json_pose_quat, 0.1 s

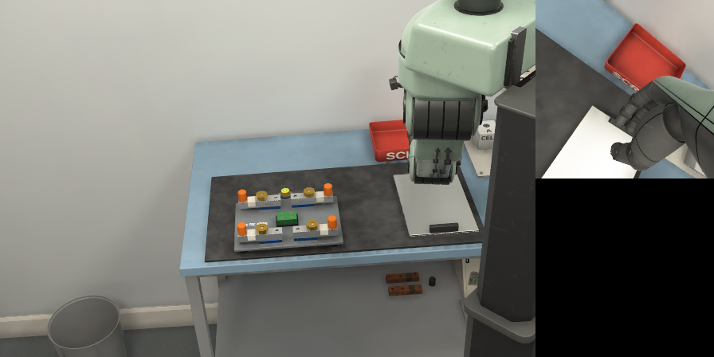R 443 -476 115, -34 36 -87, 61 -61 -50, 26, tips 19 34 148, 31 79 150, 8 79 150, -13 49 79. Base. Camera -502 911 1222, 61 -54 -58, -70 -71 -8
{"arm": {"position": [0.443, -0.476, 0.115], "rotation": [0.241, -0.893, -0.368, 0.093], "gripper": 0.026, "thumb": [0.019, 0.034, 0.148], "index": [0.031, 0.079, 0.150], "middle": [0.008, 0.079, 0.150], "ring": [-0.013, 0.049, 0.079]}, "base": [0.000, 0.000, 0.000]}

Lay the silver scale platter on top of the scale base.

{"arm": {"position": [0.444, -0.496, 0.090], "rotation": [0.246, -0.887, -0.378, 0.102], "thumb": [0.019, 0.033, 0.149], "ring": [-0.013, 0.049, 0.078]}}
